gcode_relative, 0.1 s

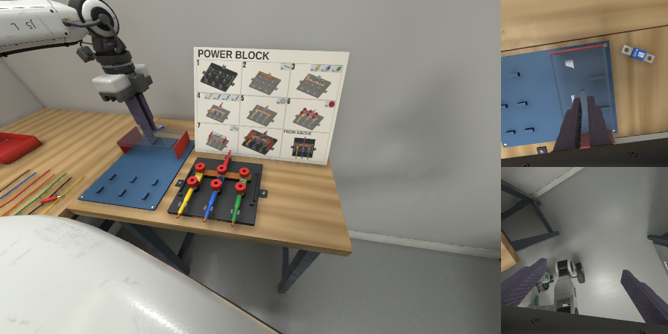R 331 -327 185, 0 0 -100, -36 -93 0, 128. L 409 498 76, -1 0 -100, 96 28 -1, 11. Base. Camera 143 35 364, 63 30 -71, 43 -90 0

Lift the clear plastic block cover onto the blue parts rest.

T2 G91 G1 X0.2 Y-0.1 Z-1.7 A0.0 B0.0 C0.0 S0.0
